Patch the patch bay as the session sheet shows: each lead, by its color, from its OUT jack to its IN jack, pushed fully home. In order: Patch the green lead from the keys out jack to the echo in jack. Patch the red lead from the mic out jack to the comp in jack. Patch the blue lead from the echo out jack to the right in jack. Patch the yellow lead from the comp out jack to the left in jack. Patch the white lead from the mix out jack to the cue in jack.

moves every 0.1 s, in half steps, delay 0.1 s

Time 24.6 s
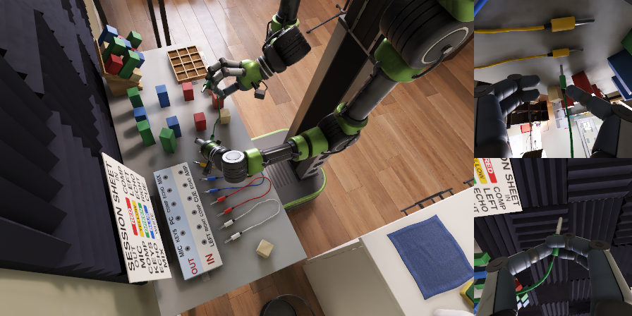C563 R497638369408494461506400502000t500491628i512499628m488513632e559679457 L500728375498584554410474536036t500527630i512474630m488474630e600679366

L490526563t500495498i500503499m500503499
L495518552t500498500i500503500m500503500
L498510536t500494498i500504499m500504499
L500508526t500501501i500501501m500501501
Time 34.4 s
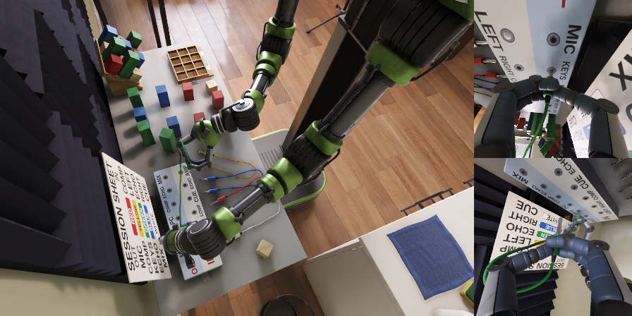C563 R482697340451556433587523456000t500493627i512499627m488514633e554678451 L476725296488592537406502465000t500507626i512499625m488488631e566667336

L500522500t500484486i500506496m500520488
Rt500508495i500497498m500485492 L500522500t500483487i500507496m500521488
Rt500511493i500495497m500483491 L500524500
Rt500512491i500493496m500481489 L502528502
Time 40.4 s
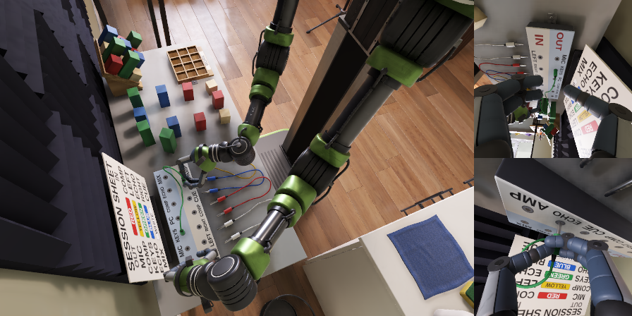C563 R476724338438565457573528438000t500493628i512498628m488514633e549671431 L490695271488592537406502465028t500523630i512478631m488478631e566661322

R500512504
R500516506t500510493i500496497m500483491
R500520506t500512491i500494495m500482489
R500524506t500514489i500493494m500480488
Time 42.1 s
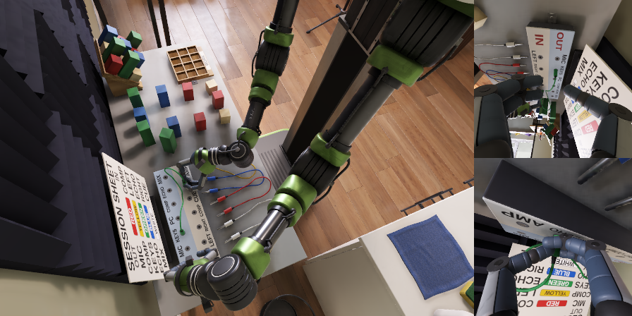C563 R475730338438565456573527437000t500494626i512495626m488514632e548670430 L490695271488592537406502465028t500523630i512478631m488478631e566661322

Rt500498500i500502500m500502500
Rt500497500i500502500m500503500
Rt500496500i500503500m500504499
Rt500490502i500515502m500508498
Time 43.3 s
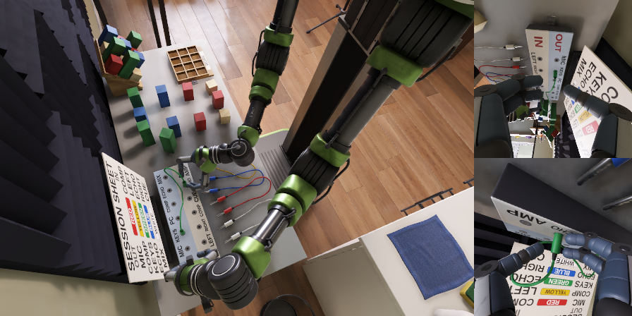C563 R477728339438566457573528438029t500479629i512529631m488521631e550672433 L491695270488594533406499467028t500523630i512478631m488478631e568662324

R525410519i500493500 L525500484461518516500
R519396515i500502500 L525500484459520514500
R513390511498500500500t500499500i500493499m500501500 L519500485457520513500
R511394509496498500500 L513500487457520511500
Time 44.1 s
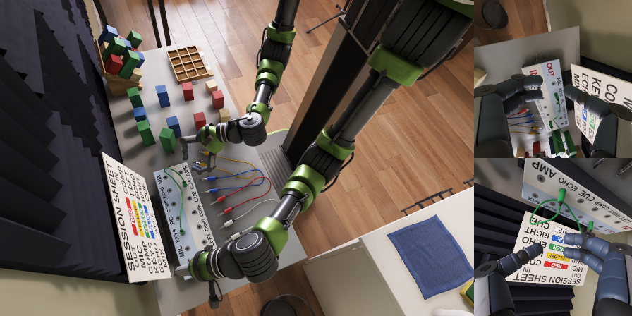C563 R482699343440564452575524439028t500477629i512522631m488522631e553675442 L495695264477597491403477495028t500523630i512478631m488478631e577671336

R506474506488492497500 L490496503470510500500
R504482504490494497500 L492498502478508499500
hold
hold
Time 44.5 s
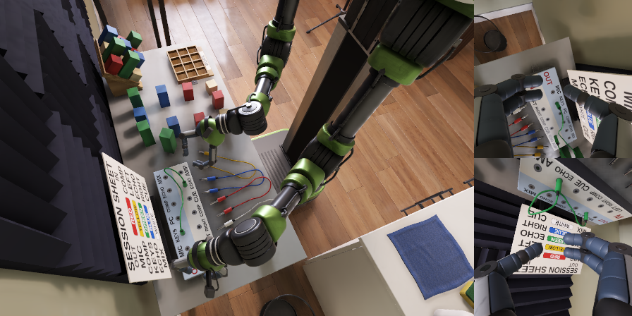C563 R483694343444562445578519441028t500477629i512522631m488522631e553676445 L493695264476594476403476505028t500523630i512478631m488478631e578672339

hold
hold
B500503503
B501513512
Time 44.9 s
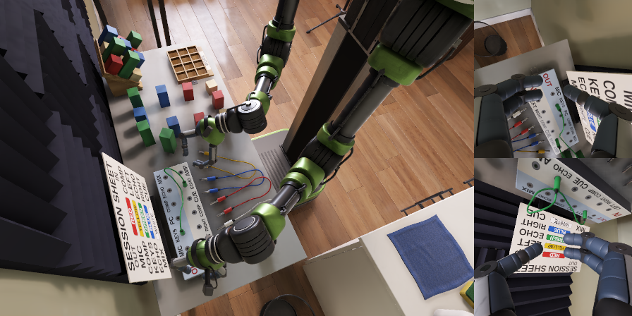C563 R483694343444562445579518441028t500477629i512522631m488522631e553676445 L493695264476594475403476505028t500523630i512478631m488478631e578672339

B503526524
B504539535
B504548543
B504553547
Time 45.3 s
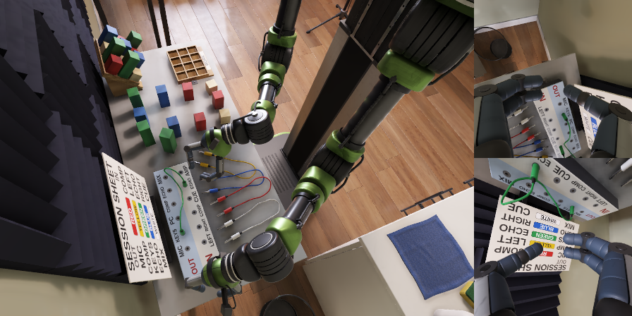C563 R493694323449562440583518447028t500477629i512522631m488522631e556676426 L509695245478594473403477498028t500523630i512478631m488478631e591672323

B504553547
B503549544
B503540537
B502529528
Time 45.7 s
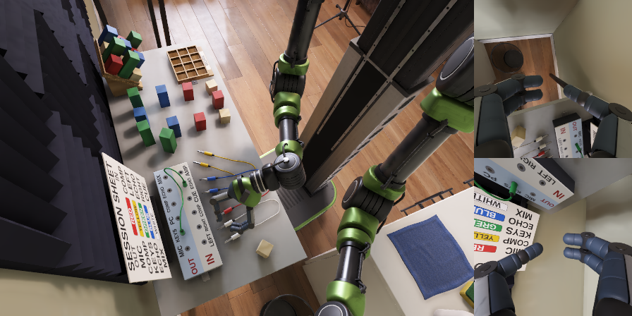C563 R516694287457562434589518459028t500477629i512522631m488522631e563676401 L543696212481594471404476484028t500523630i512478631m488478631e612672303

B502516515
hold
hold
hold
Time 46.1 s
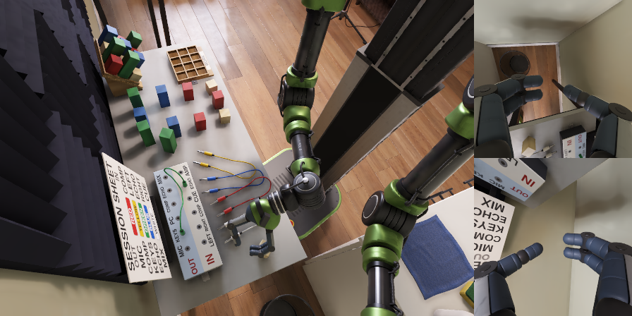C563 R523694279460562433591518463028t500477629i512522631m488522631e565676396 L553695205483594470405476481028t500523630i512478631m488478631e616672299

hold
hold
hold
hold
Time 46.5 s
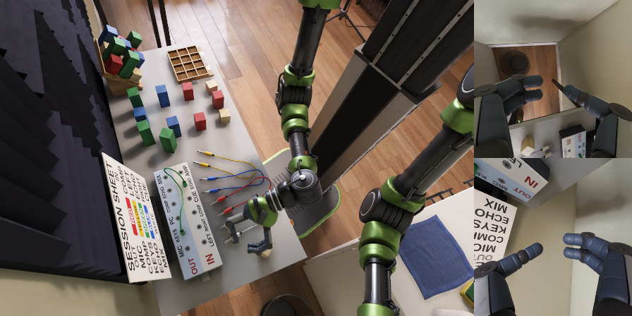C563 R523694279460562432591518463028t500477629i512522631m488522631e565676396 L553695205483594470405476481028t500523630i512478631m488478631e616672299

hold
hold
hold
hold
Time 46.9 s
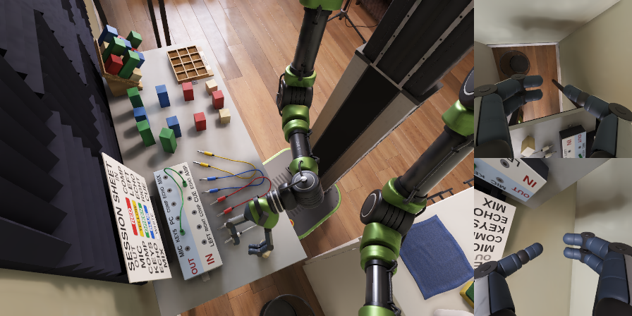C563 R523694279460562432591518463028t500477629i512522631m488522631e565676396 L552695205483594470405476481028t500523630i512478631m488478631e616672299

R502498502
hold
R498496508t500496500i500504500m500504500 L495502514498504498500t500498499i500502499m500502499
R493494520498504498500 L484508535494510496500t500492496i500506498m500506498
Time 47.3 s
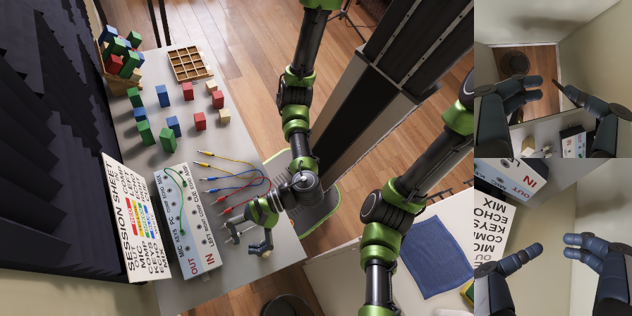C563 R523694279460562432591518463028t500477629i512522631m488522631e565676396 L553695205483594470405476481028t500523630i512478631m488478631e616672299

R486490537496506498500 L472518564490520495500t500497498i500502499m500502499
R481484551496508496500 L459528591486530493500t500492496i500506498m500506498
R478480561496510496500t500499500 L450534609481538491500t500502502i500500501m500499501
R476478566496512496500 L449536617479540489500
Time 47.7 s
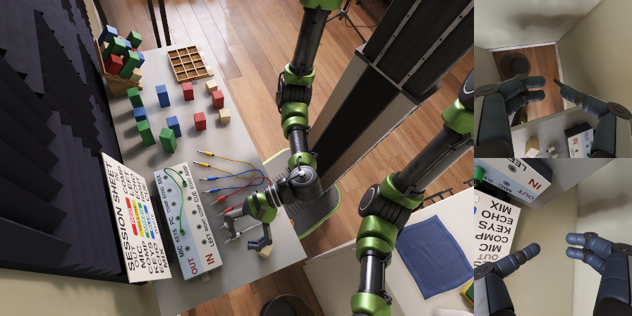C563 R520692285459561433590516459035t500473629i512526631m488526631e565678401 L548699215482592466402479494016t500517626i512483629m488483629e618675308

R476478568494512496500 L449538619479540489500
R476478568494512496500 L449538621479542491500
R476478568494512496500 L449538621479542491500
R476478568494512496500 L451538623479542491500
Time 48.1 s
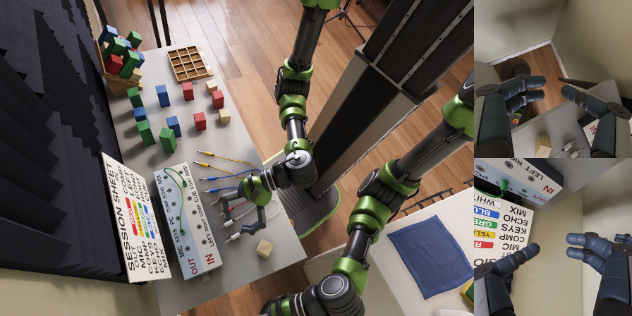C563 R516689295456560434587513453036t500473629i512526631m488526631e565679409 L539705234479589460403486519022t500520629i512482630m488481630e622678320

R476478570496512496500 L453538623481542491500
R476478568496512496500 L455536623481542491500
R478478567496512496500 L455536623482544493500
R478480567494512496500 L457536623480544493500
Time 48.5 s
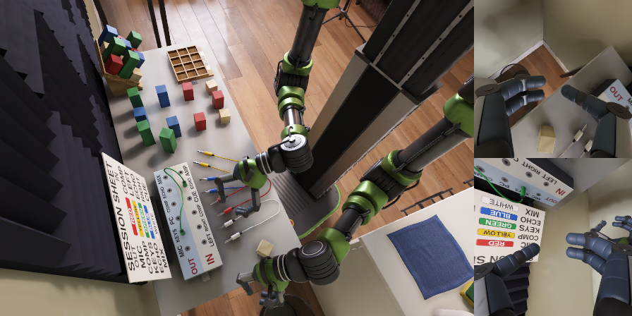C563 R512685307453560435584509447036t500473629i512526631m488526631e565679416 L531711254474585455410495543022t500520629i512482630m488481630e627679328

R478478567494512498500 L459536621480544493500
R480478567494512498500 L461536621480544493500
R478478567496512496500 L463536620482544493500
R480478567496512496500 L463536620482544493500
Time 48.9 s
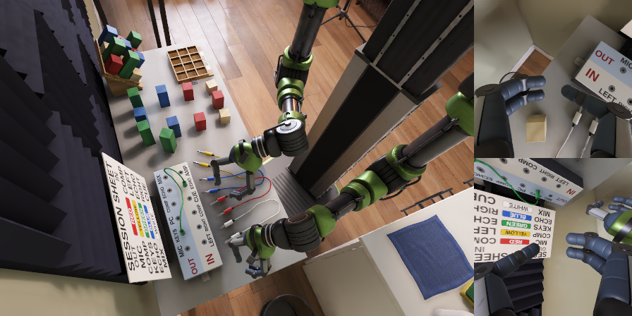C563 R509682318449558436581506441036t500473629i512526631m488526631e567679424 L524717274466581453423505564022t500520629i512482630m488481630e632679331

R480478567496514496500 L465534618482542495500
R480478565496514496500 L465534618482542495500
R480476565496512496500 L467534618482544495500
R482478565496512496500 L469534618482544495500
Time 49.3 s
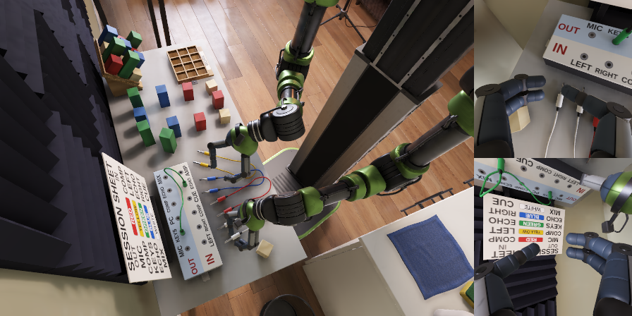C563 R505678329446558439576502435036t500473629i512526631m488526631e569679430 L517723294457577453441516579022t500520629i512482630m488481630e634679332

R482478565494512498500 L471534618480544495500
R482478565494514498500 L471534618480544497500
R484478563496512498500 L473532612482542497500
R485480557496510498500 L476526600484538497500
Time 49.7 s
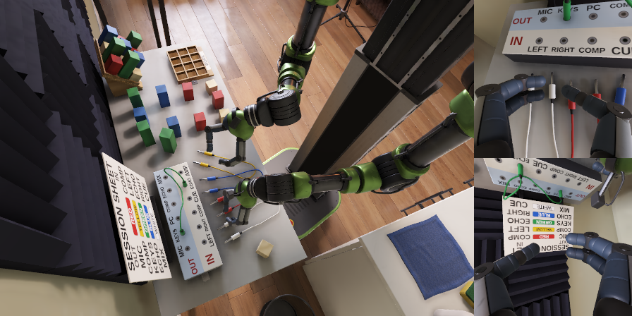C563 R501675339443557441572499430036t500473629i512526631m488526631e571678435 L512729314448573456463527589022t500520629i512482630m488481630e633679331

R489484545498508498500 L481522581488532497500
R492488535498508498500 L486516563490524499500
R495490522 L491510545494516500500
R499494514 L497506524496510500500
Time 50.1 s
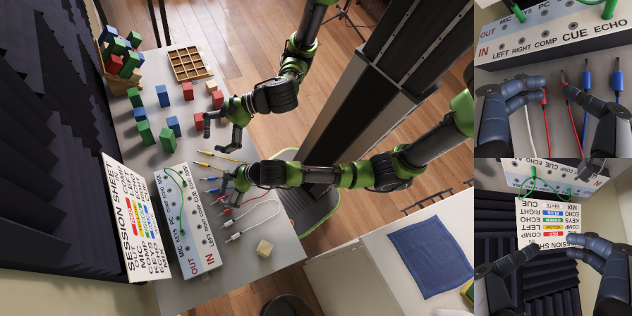C563 R499672347441557442568497427036t500473629i512526631m488526631e573677438 L508733327442571460479535592022t500520629i512482630m488481630e630679331

hold
hold
hold
hold
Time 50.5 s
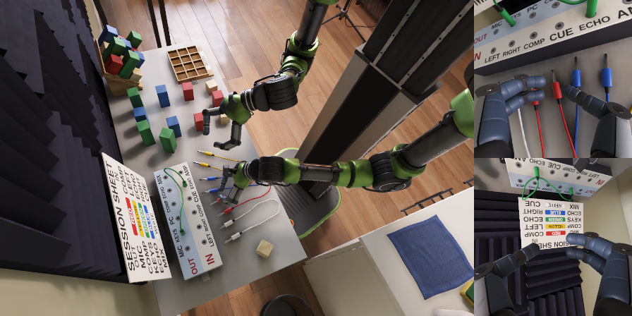C563 R499672348441557443568497426036t500473629i512526631m488526631e574677439 L508733329440570461482536592022t500520629i512482630m488481630e630679331

hold
R504500500
R504500498 L502500498
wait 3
L502508500
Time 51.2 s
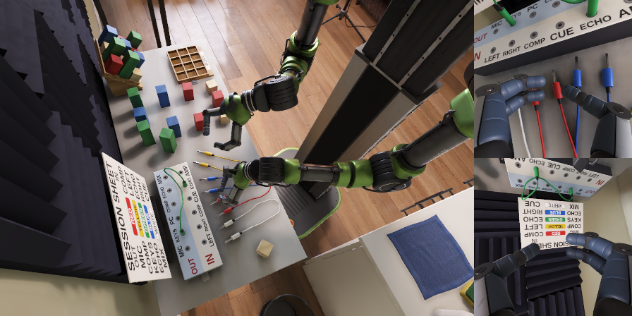C563 R499672348441557443568497426036t500473629i512526631m488526631e573677438 L508734329440570461482536592022t500520629i512482630m488481630e630679331

L504518500
L504528500500498500500
L504532502
L502530502
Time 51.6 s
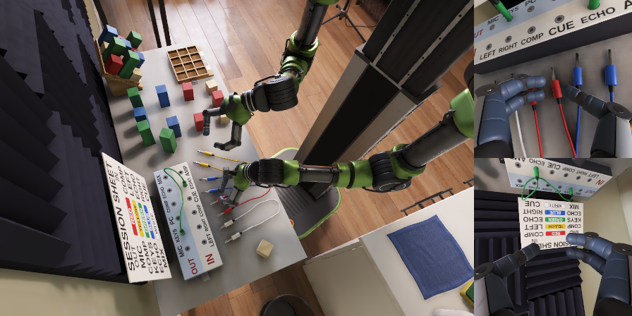C563 R499672348441557443568497426036t500473629i512526631m488526631e573677438 L508738328441570461482536592022t500520629i512482630m488481630e630679331

L502524502
L502516500
L502510500t500496500i500504500m500504500
L502506500t500495500i500505500m500505500
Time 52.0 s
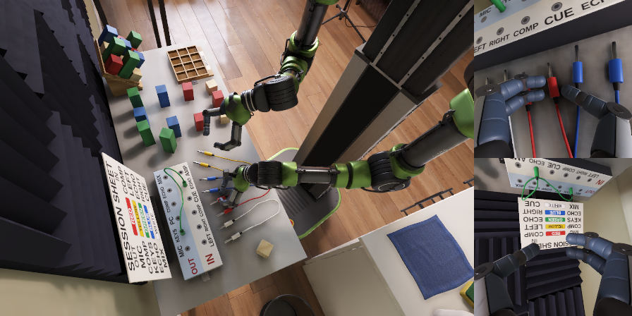C563 R499672348441557443568497426036t500473629i512526631m488526631e573677438 L508741329441570461482536592021t500520629i512482630m488482630e629679331

L502506502
L502508502t500495500i500505500m500505500
L502508500t500495500i500505500m500505500
L502506500i500505500m500505500
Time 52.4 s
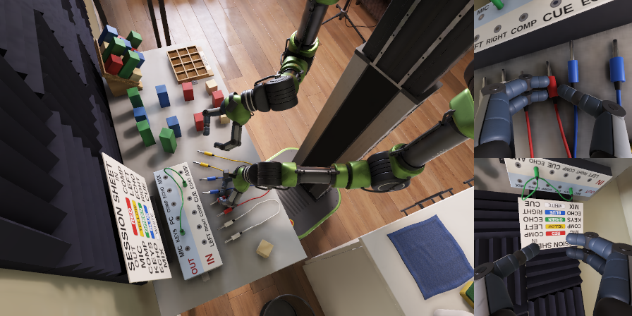C563 R499672348441557443568497426036t500473629i512526631m488526631e573677438 L508742329441570461481535592008t500513629i512488630m488487631e629679331

Lt500501501i500505500m500499500
Li500505500
Li500505500m500500499
Li500505500
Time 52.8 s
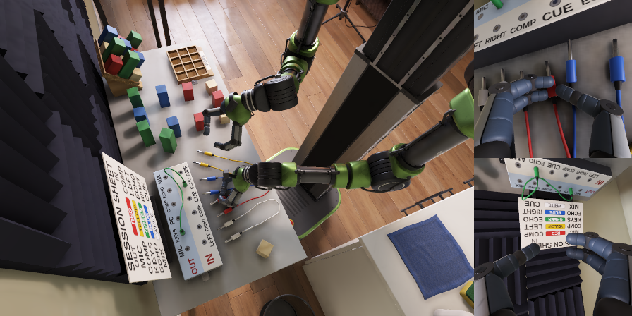C563 R499672348441557443568497426036t500473629i512526631m488526631e573677438 L508742329440570461481535592005t500512629i512494630m488487631e629679331

Li500505500
Li500505500
Lt500497499i500501499m500503499
Lt500493496i500503497m500506497
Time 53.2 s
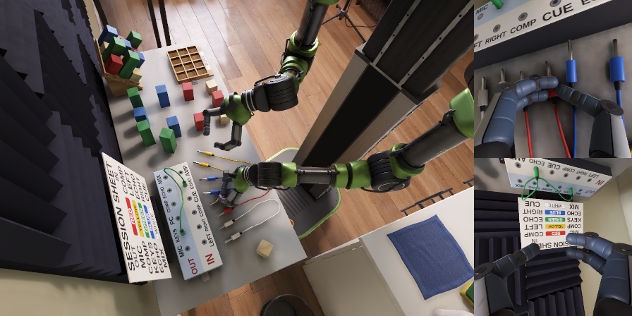C563 R499672348441557443568497426036t500473629i512526631m488526631e573677438 L508742329440570461481535592002t500512629i512499630m488487630e629679331

Lt500490494i500505496m500508496
hold
L502498500t500490493i500506496m500511494
R500502500502500500500 L502486500t500484488i500510492m500517490
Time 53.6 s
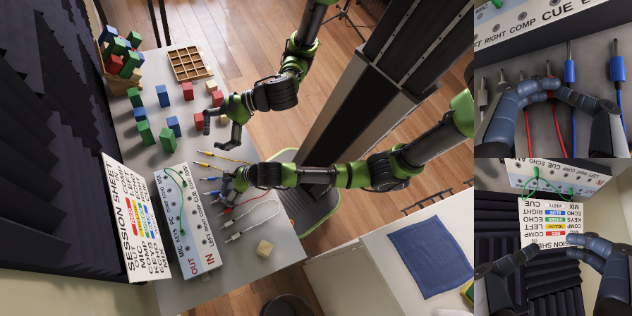C563 R499672348441557443568497426036t500473629i512526631m488526631e573677438 L508742329441570461482535592000t500508626i512501628m488487630e629679331

R498508500504500498500 L500470502t500483487i500511492m500519489
R496514500508498498500 L500448500t500486490i500509494m500517490
R494520500510498495500 L502432496500500502500t500489493i500506497m500515492
R494528500514496495500 L505408480498498508500t500493496i500503499m500512494
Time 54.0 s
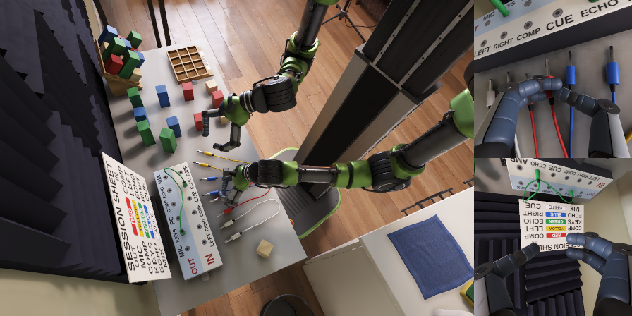C563 R498674348442560445568498427036t500473629i512526631m488526631e573678437 L508736329440570461482535592000t500507625i512503627m488486631e630679331

R494534502514494495500 L508392461499498512500t500495498i500501499m500510495
R494540502516494495500 L509382445497496516500
R498542502516492495500 L508380437495496520500t500493497i500503498m500511495
R502544498516492495500 L508378435493496522500t500491495i500505497m500513494
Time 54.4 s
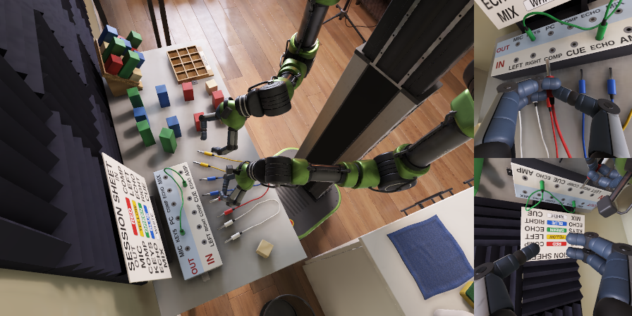C563 R497681348446566448571502429036t500473629i512526631m488526631e574678436 L509717321436565459477535591000t500507626i512501628m488486631e635679331

R508548494516492495500 L506378438493494524500t500489492i500507495m500515492
R513554489514490497500 L503376442493494524500t500487490i500508494m500517490
R519558485514490497500 L499374448491494525500t500486490i500509494
R525560482512488497500 L495372456492494527500t500490493i500506497m500515492
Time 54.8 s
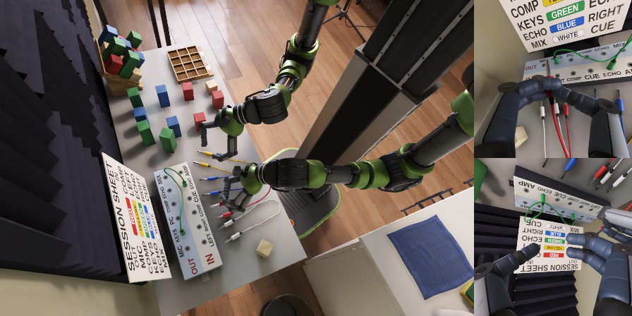C563 R499690346450572451574507433036t500473629i512526631m488526631e573678436 L509697311429554455470534589000t500507626i512503627m488486631e638679332

R531562478512488499500 L494368464490494527500t500493496i500503499m500512494
R538566474512486499500 L490368473490494529500t500494497i500502499m500511494
R546568469512484501500 L489366483488494529500
R554570467512484501500 L488366493488494531500t500493496i500503498
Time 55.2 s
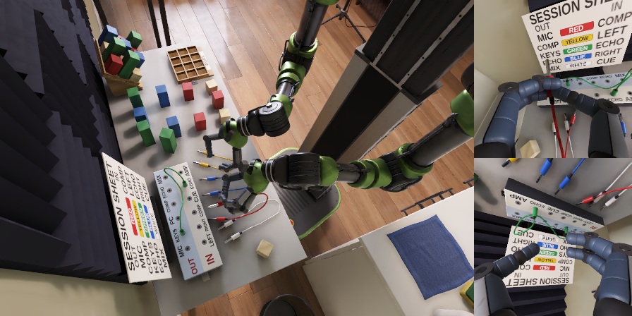C563 R504701342454575453579511440036t500473629i512526631m488526631e572678437 L507675305423540450462534586000t500507627i512502628m488486632e636679332

R558572464510484501500 L486366501486494531500
R562572460510484501500 L487368511486492533500
R564570460508482504500 L487374515486492531500
R562564460508484504500 L489386519488494529500
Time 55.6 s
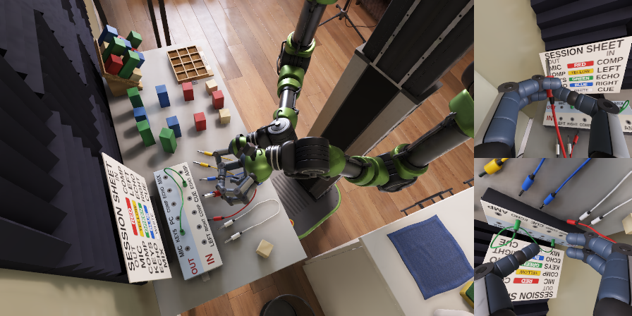C563 R514713335457577453584515448036t500473629i512526631m488526631e569678437 L505652306420522445453532582000t500507626i512502628m488486632e631679331

R556556465506486504500 L491400519489496525500
R548546469504488502500 L493416518491496521500
R540538474504490502500 L493432516493496518500
R533528480502492500500 L495446514495498514500
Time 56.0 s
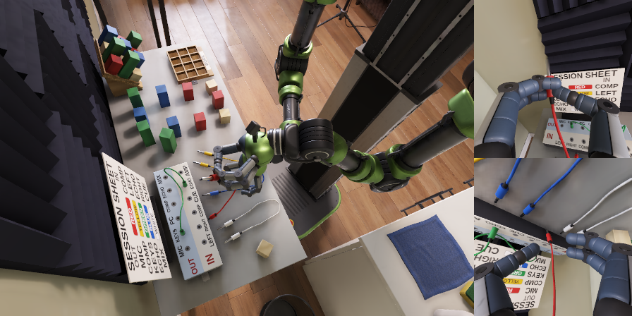C563 R522722330459578453587519455036t500473629i512526631m488526631e567678434 L503637309419508442446530579000t500507626i512502628m488486632e626679331

R523520487502494500500 L499462510497498510500
R516512493 L500478506496500506500
hold
hold
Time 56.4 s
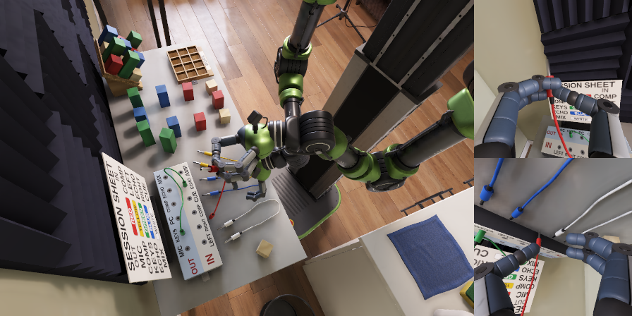C563 R525724328460578453588519457036t500473629i512526631m488526631e567679433 L502632310419504441445529578000t500507626i512502628m488486632e624679331

L502498502
hold
hold
hold
